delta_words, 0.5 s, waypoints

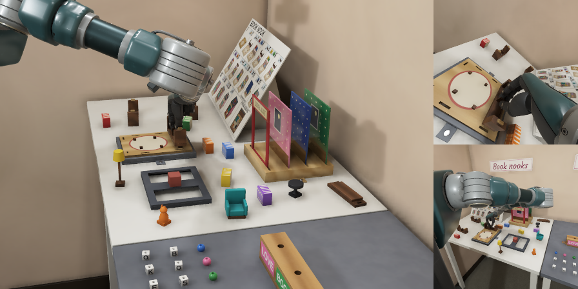R -102 603 1495, -4 100 9, -32 -9 94, 0, tips 15 39 124, 23 54 126, 6 53 126, -10 42 56, -22 42 51. Base. Camera 1462, 0 40 92, 100 -1 0

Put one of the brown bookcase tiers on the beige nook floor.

R down 10 tipaway 0t499508497i499497498m500496498r500501500l501499501 B499500500
